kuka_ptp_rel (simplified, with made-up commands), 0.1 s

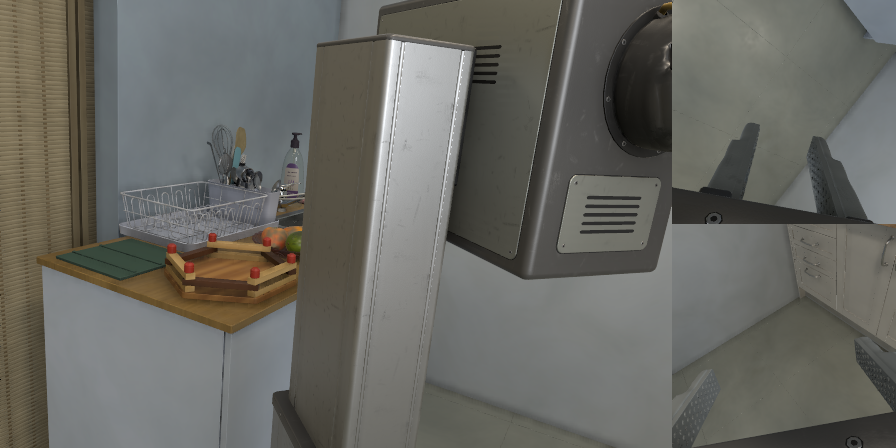R joints 114 3 -134 130 -72 -63 33, 566 -115 1141, 87 16 -47, 18 -98 0, 110. L joints 102 24 -124 104 -75 -10 142, 537 292 1013, 16 32 -93, 42 83 36, 40. Torso joints 861. Base. Camera -383 -525 1311, 39 89 -24, 92 -38 9

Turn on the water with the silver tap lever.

R: PTP_REL {A1 -0.04, A2 0.07, A3 0.07, A4 -0.11, A5 0.14, A6 0.05, A7 -0.29}
L: PTP_REL {A1 -0.03, A2 0.06, A3 -0.02, A4 -0.07, A5 0.05, A6 -0.01, A7 -0.12}
SET_base({forward 32.2, left 0.7, turn_left 2.84})
